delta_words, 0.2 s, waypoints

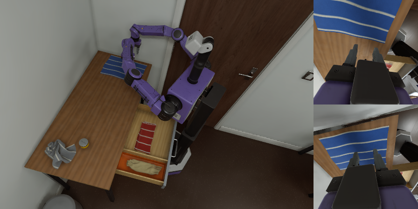R -42 1085 1286, 0 100 0, 97 0 -24, 44. L -85 1085 1110, 0 100 0, 97 0 -24, 47. Base. Camera 1365, 11 82 56, 99 -14 0

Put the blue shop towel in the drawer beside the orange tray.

R down 45 tipaway 0 L down 45 tipaway 0 B501500500
